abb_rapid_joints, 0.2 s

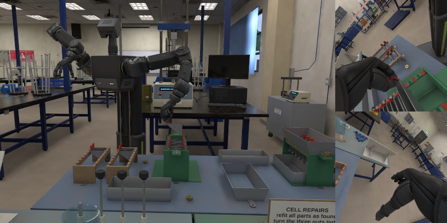R joints 143 23 -116 127 -89 66 -80, 410 -26 496, 0 0 -100, 100 0 0, 81, tips 13 -10 103, 18 89 104, 3 90 105, -11 90 102, -24 88 86. L joints 61 126 -99 108 134 -54 -102, 172 523 267, -7 12 -99, -51 85 14, 1, tips 12 -32 104, 20 -46 105, 5 -47 105, -8 -36 47, -18 -35 43. Torso joints 912. Base. Camera 1379 1298 562, -83 -53 -17, -54 84 1
T_ROB_R: MoveAbsJ [143.1,23.3,-115.6,126.9,-89.1,66.0,-79.9], vmax, fine, tool0;
T_ROB_R: g_MoveTo 80.6;
T_ROB_R: Set_thumb [12.5,-10.3,103.3];
T_ROB_R: Set_index [17.7,89.0,104.3];
T_ROB_R: Set_middle [3.3,89.6,105.3];
T_ROB_R: Set_ring [-10.5,89.9,102.2];
T_ROB_R: Set_little [-23.7,87.8,85.8];
T_ROB_L: MoveAbsJ [60.6,125.7,-98.8,108.4,133.6,-53.9,-101.6], vmax, fine, tool0;
T_ROB_L: g_MoveTo 1.4;
T_ROB_L: Set_thumb [12.1,-32.4,104.1];
T_ROB_L: Set_index [19.6,-46.3,105.2];
T_ROB_L: Set_middle [4.6,-46.5,104.7];
T_ROB_L: Set_ring [-8.5,-35.6,46.9];
T_ROB_L: Set_little [-18.1,-34.8,42.8];
Set_torso [912.5];
Set_base [0.0,0.0,0.0];

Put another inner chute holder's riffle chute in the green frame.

T_ROB_R: MoveAbsJ [143.0,23.2,-115.6,126.8,-89.1,66.0,-79.9], vmax, fine, tool0;
T_ROB_L: MoveAbsJ [60.4,125.1,-99.0,108.2,133.4,-53.8,-101.3], vmax, fine, tool0;
T_ROB_L: g_MoveTo 0.0;
T_ROB_L: Set_thumb [13.7,-48.1,98.1];
T_ROB_L: Set_index [18.1,-38.6,102.3];
T_ROB_L: Set_middle [4.4,-40.2,101.6];
T_ROB_L: Set_ring [-8.6,-35.8,46.6];
T_ROB_L: Set_little [-17.7,-34.4,43.6];
